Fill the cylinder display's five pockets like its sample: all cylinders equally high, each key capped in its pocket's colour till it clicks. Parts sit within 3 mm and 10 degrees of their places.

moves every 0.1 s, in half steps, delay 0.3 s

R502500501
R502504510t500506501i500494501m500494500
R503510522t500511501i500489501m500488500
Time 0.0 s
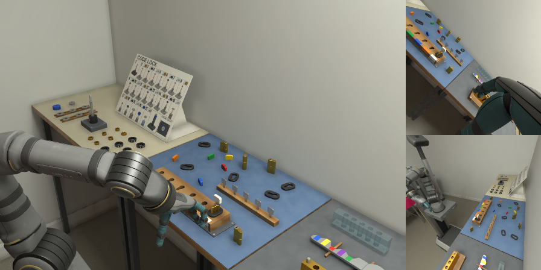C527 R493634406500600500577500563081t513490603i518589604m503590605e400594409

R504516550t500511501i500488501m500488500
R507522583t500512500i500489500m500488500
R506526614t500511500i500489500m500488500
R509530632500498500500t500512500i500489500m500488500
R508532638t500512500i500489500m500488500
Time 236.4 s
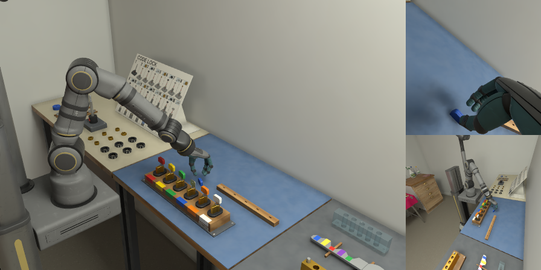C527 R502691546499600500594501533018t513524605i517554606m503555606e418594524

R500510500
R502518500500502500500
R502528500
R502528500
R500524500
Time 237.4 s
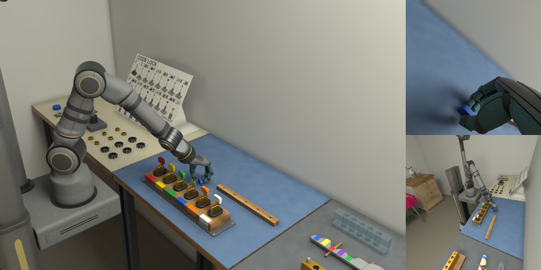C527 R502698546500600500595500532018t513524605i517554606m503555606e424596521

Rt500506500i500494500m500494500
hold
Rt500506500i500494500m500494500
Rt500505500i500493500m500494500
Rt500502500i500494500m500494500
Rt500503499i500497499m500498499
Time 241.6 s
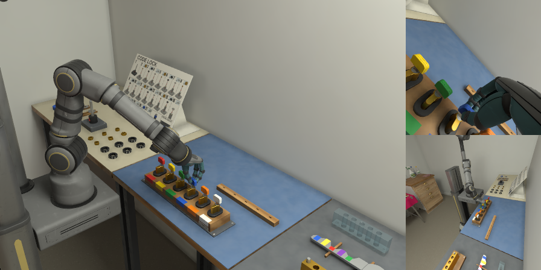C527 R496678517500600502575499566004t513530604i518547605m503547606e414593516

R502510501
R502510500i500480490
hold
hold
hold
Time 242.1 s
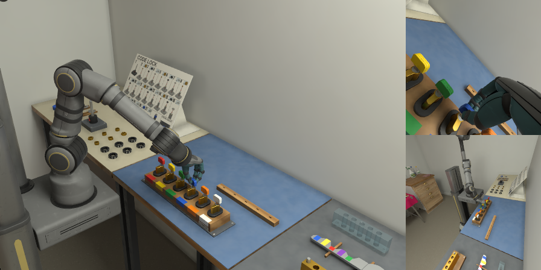C527 R496679517500600502575499566003t513531604i515547605m504546605e414593516

R500504502t502523490i498484493m500492496
R500500500t501509497i499494498m500497499
Rt500499500i499500500m500501500
Rt500499500i499501500m500501500
Rt500499500i500502500m500502500
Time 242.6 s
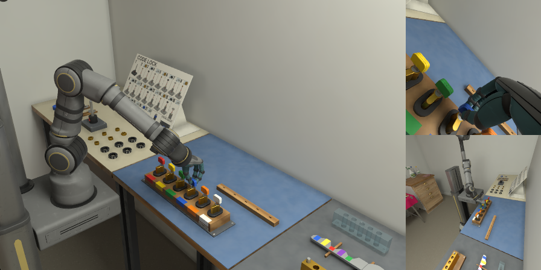C527 R496679517500600502575499566003t514531604i519547606m504547605e414593516

R500498500t500499500i500503500m500502500
R497480497t500496500i500506500m500506500
R490456492t499489500i500511500m500511500
R479432481t499485500i500514500m500515500
R468420471t499483500i500516500m500516500
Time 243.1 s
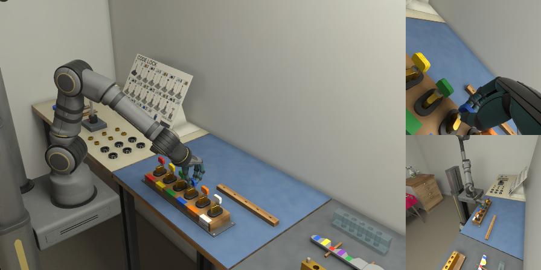C527 R496678517500600502575499566010t514528605i518551606m504550606e414593516

R463414466t500483500i499517500m500517500
R465418470t500488500
R474434478
R484452485i500502499
R492472494
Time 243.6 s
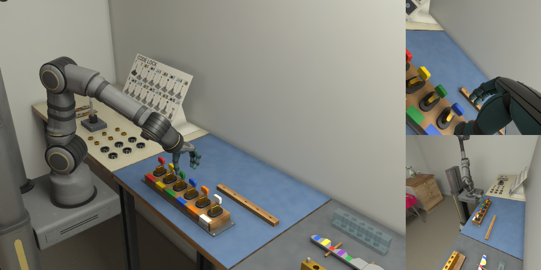C527 R490663511500600502575498566052t513507605i518572606m504571606e404591517

hold
hold
hold
hold
hold
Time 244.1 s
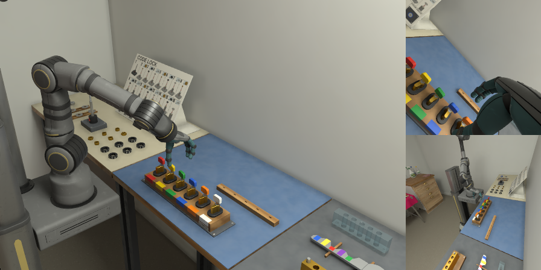C527 R487654509500600502575499566060t513503605i518576605m504575606e399591518

hold
hold
hold
hold
hold
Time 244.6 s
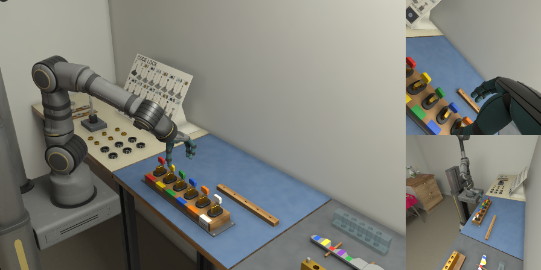C527 R487654509500600502575499566060t513503605i518576605m504575606e399591518

hold
hold
hold
hold
hold
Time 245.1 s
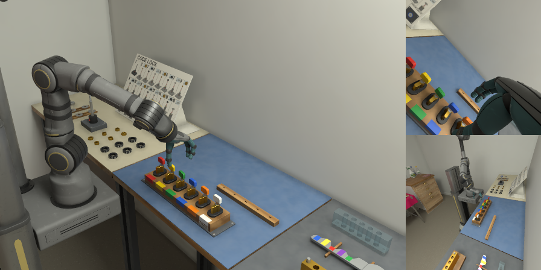C527 R487654509500600502575499566060t513503605i518576605m504575606e399591518

hold
hold
hold
hold
hold
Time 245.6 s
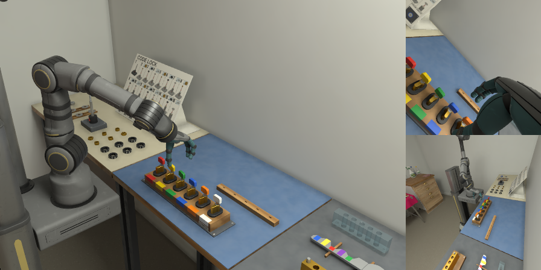C527 R487654509500600502575499566060t513503605i518576605m504575606e399591518

done
